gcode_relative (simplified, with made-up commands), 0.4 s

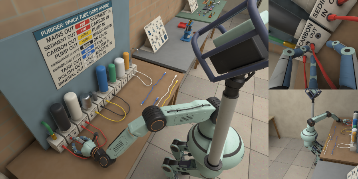R 627 482 841, 99 1 -12, -12 0 -99, 45, tips 0 -21 147, 43 25 147, -18 10 146. Base. Camera 48 754 1766, 37 -63 -68, -86 -51 0

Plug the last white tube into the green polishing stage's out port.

G91 G1 X-6.6 Y-0.8 Z11.9 A-0.3 B0.4 C0.5 S46.6
